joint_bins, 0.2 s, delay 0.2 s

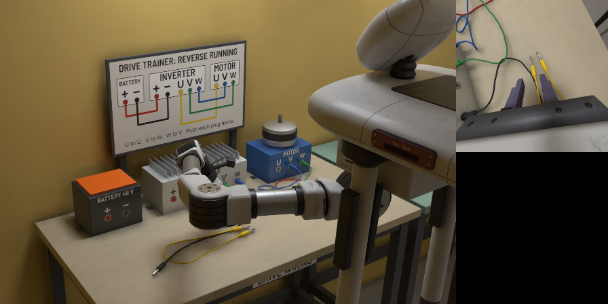R joints -72 90 94 103 61 77 75, 691 68 89, -9 -49 -86, -98 19 0, 32. Torso joints 688. Base. Camera -596 982 942, 75 -53 -39, -58 -82 1

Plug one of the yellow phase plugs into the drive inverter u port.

129 127 130 130 131 126 126 65 128 128 128 128
